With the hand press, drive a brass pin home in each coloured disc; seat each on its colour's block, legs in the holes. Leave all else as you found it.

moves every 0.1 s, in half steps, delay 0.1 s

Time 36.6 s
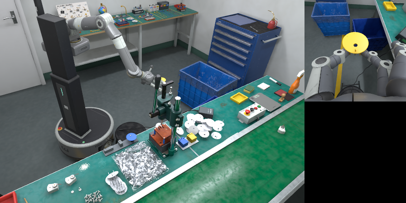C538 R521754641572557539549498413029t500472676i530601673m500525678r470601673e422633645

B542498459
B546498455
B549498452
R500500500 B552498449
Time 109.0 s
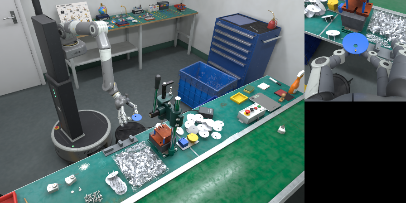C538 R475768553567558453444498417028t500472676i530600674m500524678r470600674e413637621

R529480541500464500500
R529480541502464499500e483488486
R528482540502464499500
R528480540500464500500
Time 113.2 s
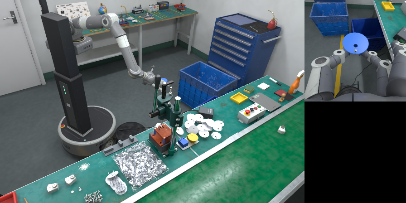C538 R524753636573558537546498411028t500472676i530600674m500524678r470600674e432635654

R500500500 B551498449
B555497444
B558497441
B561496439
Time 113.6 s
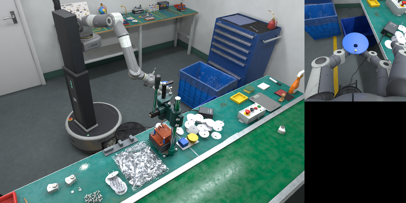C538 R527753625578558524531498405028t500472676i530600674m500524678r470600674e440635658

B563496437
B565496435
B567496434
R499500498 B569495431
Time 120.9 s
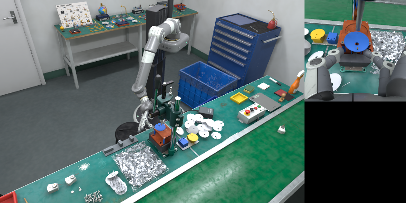C538 R515762526545553428416498446055t500455677i530625657m500533678r470625657e511645628

R491478513504528501500t500510499
R499476511504532501500t500506499
R499478511504534501500
R500480508503532503500
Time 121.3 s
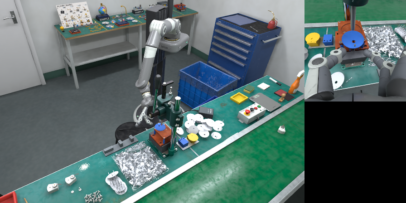C538 R512757529528555422406498465046t500464676i530625657m500533678r470625657e516633630

R499484504501532504500e551466497
R502488499501534502500e560478492
R505494496499534502500
R504496493497534503500
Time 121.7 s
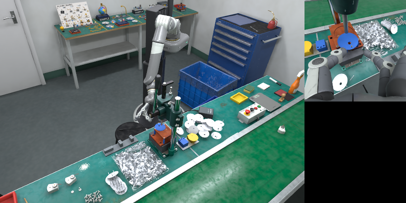C538 R512754530507556418401497490045t500464676i530625657m500533678r470625657e528627629

R506498492495534506500
R505498490495534506500
R506500492495534506500
R505498490495534504500
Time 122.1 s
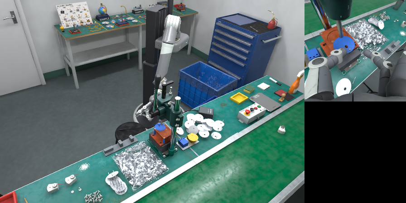C538 R512754528484554417401495516045t500465676i530625657m500533678r470625657e544629626

R505496490495534504500
R505498490495532506500
R507498489495530506500
R506498492497522503500
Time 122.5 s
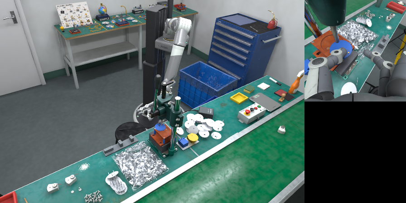C538 R513753527463551423408493539045t500465676i530625657m500533678r470625657e562633626

R505498494499514502500
hold
hold
hold
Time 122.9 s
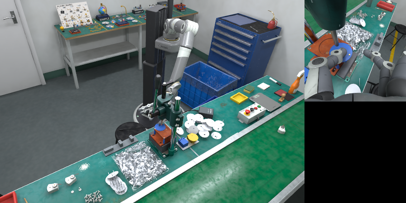C538 R513753526455550426412492548045t500465676i530625657m500533678r470625657e567636626

hold
R498504501
R496510501
R496510501498502501500
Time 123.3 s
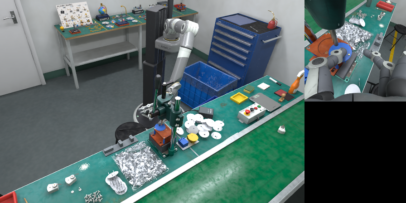C538 R513754526455550426412492547045t500465676i530625657m500533678r470625657e567636626

R498506501
R500502500500500500500
R500500500t500501500
R503500497
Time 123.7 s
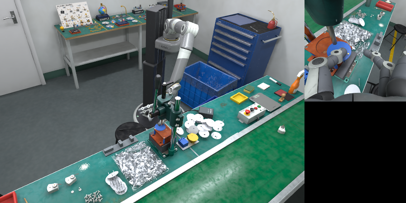C538 R512755526455549426413492548045t500465676i530625657m500533678r470625657e567637625

R507500494
R508500491
R509502487
R512502484
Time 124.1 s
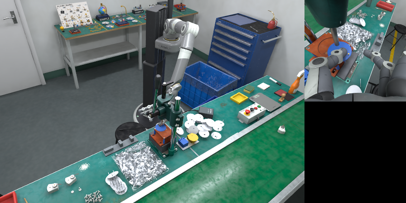C538 R514755524455549426413492548044t500466676i530625657m500533678r470625657e568639625

R513500481
R513500481
R513500481t500499500
R512500484
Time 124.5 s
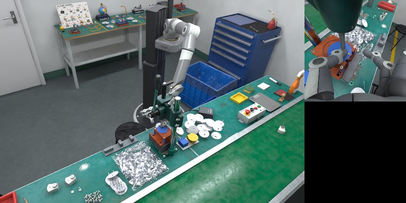C538 R517755520455550426413492548044t500466676i530625657m500533678r470625657e571641625

R512500486
R509502489t500499500
R506500492
R498500494
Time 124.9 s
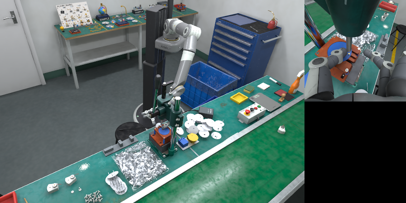C538 R519755517455550426413492548044t500466676i530625657m500533678r470625657e572643625

hold
R495500497
R495500497
hold
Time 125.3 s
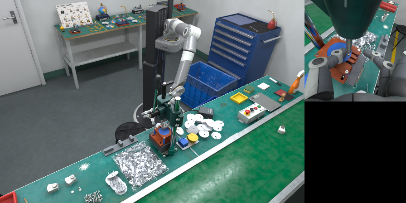C538 R518755516455549426413492548044t500466676i530625657m500533678r470625657e571643625

R501500502t500499500
R503500503t500499500
R505500503
R503496503
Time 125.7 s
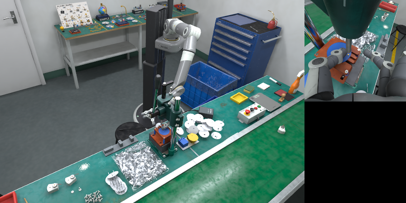C538 R518755517455549426413492548044t500465676i530625657m500533678r470625657e572643625

R501490504
R505488509
R511490516
R513492515
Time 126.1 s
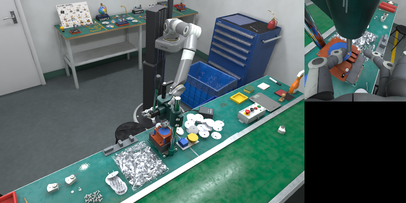C538 R520753519455550426413492548045t500465676i530625657m500533678r470625657e573640626

R510494512t500501500
hold
hold
hold
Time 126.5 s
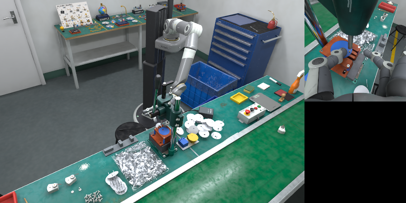C538 R521752520455549426413492548044t500466676i530625657m500533678r470625657e574639627

R495496510498498499500t500505500m500496500
R486488523497494497500
R472476540494490495500
R460462549492488494500t500504500m500496500
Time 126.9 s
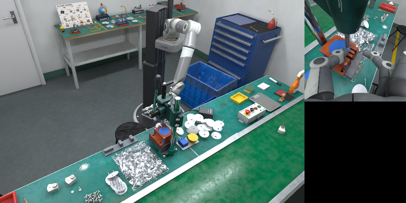C538 R518750525459548423411495545036t500470676i530625657m500530677r470625657e568632627

R458446542494488493500t500504500
R460428527496488495500t500504500m500496500
R460414512497490497500t500504500m500496500
R458404500499492498500t500504500e459426537
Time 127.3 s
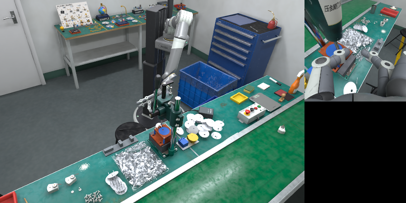C538 R509735532467546418407500537028t500474676i530625657m500525677r470625657e554616632

R460400493500492500500t500504500m500496500
R462398492500492500500t500504500
R462398492502492499500t500504500m500496500
R467398489500492500500t500504500
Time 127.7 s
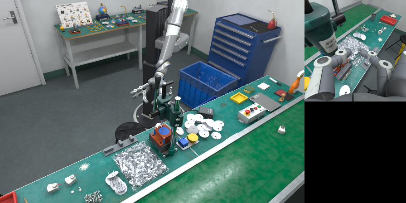C538 R501712530472547416405500532019t500479675i530625657m500521677r470625657e545601643

R477398486500492500500t500504500m500496500
R483398484500492500500t500504501m500496501
R488396481500490500500t500504501
R493396477500490500500t500503500m500496500
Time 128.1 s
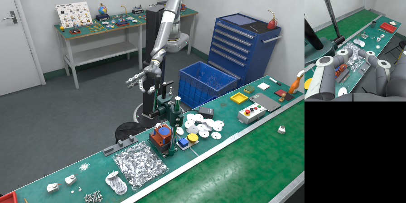C538 R497689527477547414403500525011t500483676i530625657m500517678r470625657e538590654

R496398474500490500500t500503499m500495499
R500400473500488500500t500510496i500497502m500485494r500497503
R499408477500490500500t500503499i500499500m500496499r500499500
R499418482499492498500t500507497i500497502m500491496r500497502
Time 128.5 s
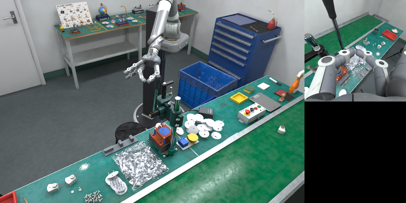C538 R496667521484547413402499518000t500488675i530622659m500509676r470623659e530584663

R504426480499490498500t500497501i500503498m500504502r500502498
R503430476500490500500
R504434472500490500500
R514438462500488500500
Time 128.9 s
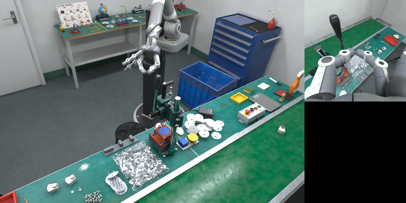C538 R497651516490547412401499512002t500486675i530625657m500512677r470624657e517585668

R523440449499484502500
R535452435499480502500
R544468424498476501500
R549478419499476502500
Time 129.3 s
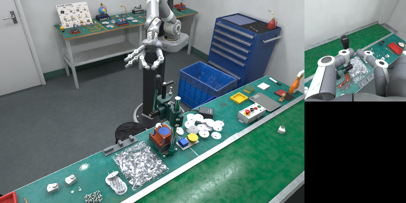C538 R504641502502547412400498497003t500486675i530624657m500512678r470625657e504596661

R551484418499476502500
R547490432499480502500
R530496454498488501500
R518496478498492501500
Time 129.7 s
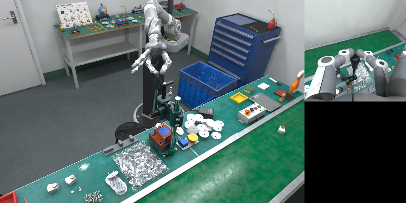C538 R513638487513548413402496483003t500486675i530624657m500512678r470625657e504612646

R507496494
R502498499
hold
hold
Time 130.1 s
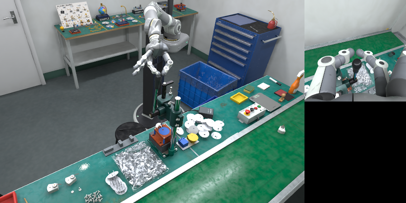C538 R514638486515547413402496481003t500486675i530624657m500512678r470625657e505614645

hold
hold
R501498502
hold
hold
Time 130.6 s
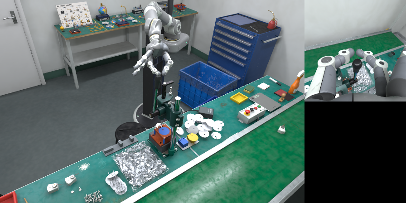C538 R514638486514547413402496481003t500486675i530624657m500512678r470625657e505613645

hold
R502508499
R501518498
R503534495
R502546493
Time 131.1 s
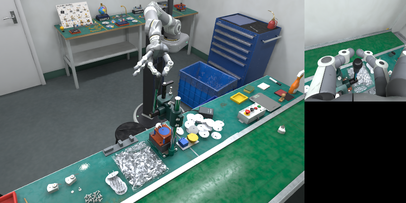C538 R514640486514547413402496481003t500486675i530624657m500512678r470625657e504614645

R498548499
R490544509
R479528529e466492527
R469510549m500497499e457476546
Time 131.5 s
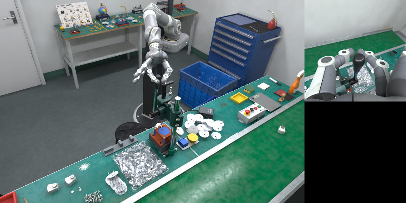C538 R513651486514547413402496481006t500486675i530624657m500515679r470625657e500615647

R454498570504500501500m500496499e454464562
R445498583509500502500m500495499e453462568
R445506581509500502500m500494498e456468569
R448512576509500502500m500493498e469468564
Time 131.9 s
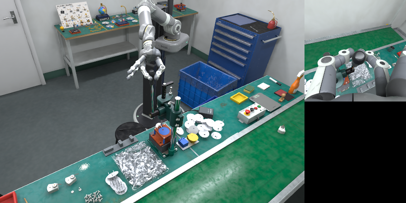C538 R502651502513550414402495482007t500486675i530624657m500516680r470625657e490607661

R459516564507500502500m500493497e496460549
R469518551507500502500m500492497e519458534
R473516543e526460524
R473518543506498500500m500491496e525462522
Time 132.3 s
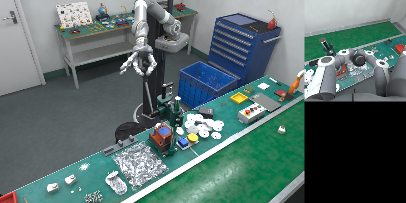C538 R493656514513554417402495482007t500485675i530624657m500516680r470625657e492599670

R466528554509500502500t500500501m500490496e525464522
R460540562509500502500e526466524
R459552564509500502500m500491496e520474519
R458562563509500503500e513482515
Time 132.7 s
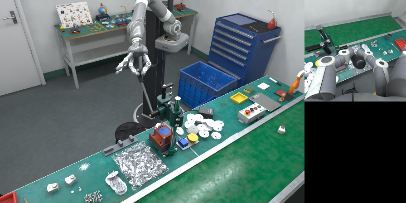C538 R485664526513558420402495481004t500485676i530624657m500512678r470625657e496592675

R460570556509500503500e506490507
R464572548509500503500m500497499e500498500
R472568538509500502500m500499500e497504497
R477566534509502502500t500500499m500500501e494508495
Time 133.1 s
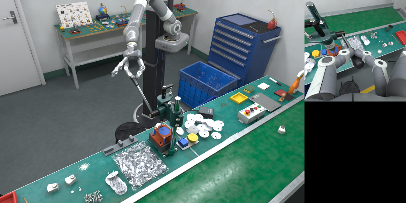C538 R478678537512563423402494480000t500485676i530624657m500507676r470625657e496592676

R481558527m500501501e496508493
R483550522506500500500m500502501e499508490
R487548519506500500500m500503501e502508487
R489546518506500500500m500504501e504506486
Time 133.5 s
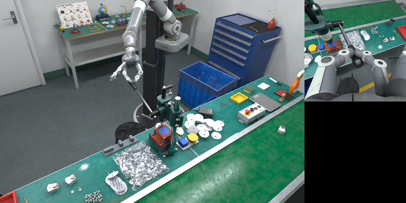C538 R475687541511565425402494480000t500485676i530624657m500508677r470625657e495593674

R488544516506502500500e502506487
R489542514506502500500m500504501e500508487
R493540512m500502501e500508487
R493540512506500500500
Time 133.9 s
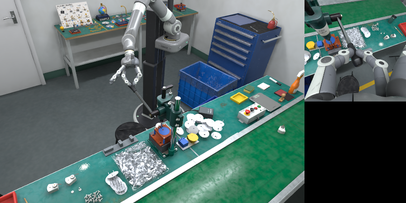C538 R473693543511567426402494480004t500485676i530624657m500512677r470625657e496594672

R493536511t500501500m500499500
R492530509504502501500t500505498i500498502m500493497r500496503e503506489
R492530509t500508497i500494505m500487495r500493506
Rt500509496i500490508m500486494r500492506
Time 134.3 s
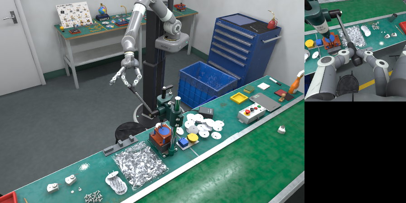C538 R473695544510567427402493480005t500485675i530623658m500513678r470622659e496594671

Rt500510496m500484493r500492506
Rt500511496i500492506m500483493r500492506
Ri500492505m500482492r500493505
R497506503504500499500t500509496i500497502m500485493r500497502e518496490
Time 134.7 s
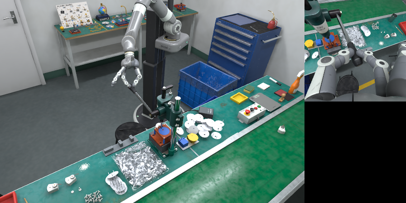C538 R473695544510567427402493480004t500485675i530613667m500513678r470613666e496594671

R505470494501500498500t500503498i500506495m500494497r500506496e544480487
R513436481497502497500t500497500i500514489m500502500r500512491e561470486
R524408470491502498500t500494501i500513490m500508502r500512491e560470492
R534406459491500498500t500494502m500509503r500508493
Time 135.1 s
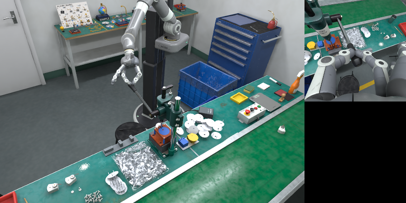C538 R474686541511565425402495481002t500485674i530619661m500511676r470619662e507589669

R538416451491500498500t500497501m500506502
R541422442491500498500m500504501
R544428439491500497500
R550434435491500497500
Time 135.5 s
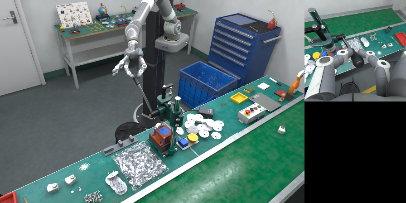C538 R483667530512560421402495481014t500482676i530625657m500519679r470624657e514587666

R548444431491500498500m500499500
R553454426491500498500m500498499e512516469
R558464422489500497500m500497499
R560472420489500497500m500496499
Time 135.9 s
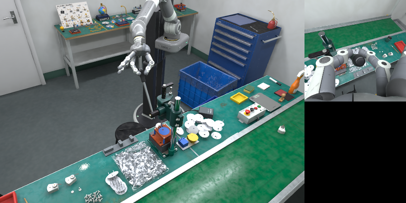C538 R494655514513555417402495481015t500482676i530625657m500520679r470625657e518591659

R561480419491500497500m500495499
R561490417491500497500
R560500420491502498500m500495498
R551504433492502500500m500494498
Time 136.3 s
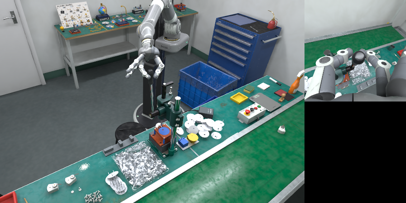C538 R507651495515549414402496481014t500482676i530625657m500519679r470625657e524600647

R544502445
R529482464m500494498
R517454480
R500444506499506498500m500496499
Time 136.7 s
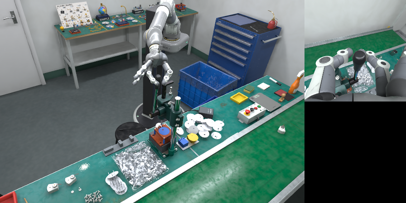C538 R515648484514547413402496482010t500482676i530625657m500515677r470625657e529607640

R488448529503510497500m500501500
R473466556508518498500m500503501
R463486578510524499500
R456498590512528498500
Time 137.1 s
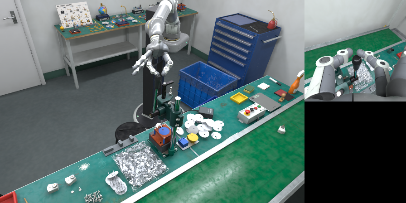C538 R511639493506550414400498492010t500482676i530625657m500515677r470625657e534595649

R455502593512530497500
R455504593512530498500
R455504593514530498500
R454502591514530498500
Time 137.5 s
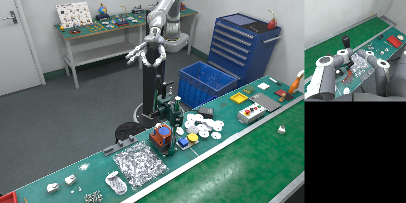C538 R501639513489556418401500514011t500482676i530625657m500516678r470625657e544583663

R457502586514530498500
R466504567512524498500
R477504542508514500500
R487504520506508500500
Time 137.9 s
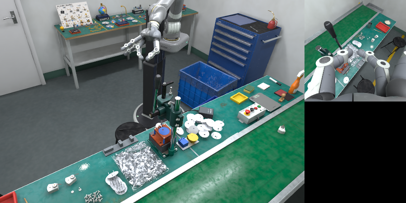C538 R493640531475563426405501532011t500482676i530625657m500516678r470625657e551578670

R496502507
hold
R500500500500500500500
hold
